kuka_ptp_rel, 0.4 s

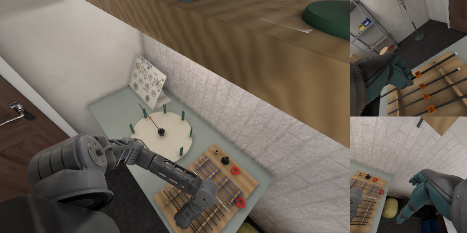R joints 111 36 -80 135 -99 99 -83, 361 -50 1301, 0 0 -100, 100 0 0, 96, tips 15 -12 123, 21 106 124, 4 106 125, -13 107 122. L joints 11 31 -51 109 63 -101 -105, 240 103 856, 1 0 -100, 94 33 1, 0, tips 15 -37 124, 23 -52 126, 6 -52 125, -10 -43 55. Torso joints 482. Base. Camera 190 69 1641, 25 58 -78, 92 -40 0

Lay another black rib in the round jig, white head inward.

R: PTP_REL {A1 -0.02, A2 0.14, A3 -0.02, A4 0.12, A5 0.00, A6 0.01, A7 -0.04}
L: PTP_REL {A1 -8.82, A2 16.51, A3 17.22, A4 10.97, A5 13.28, A6 8.86, A7 8.39}
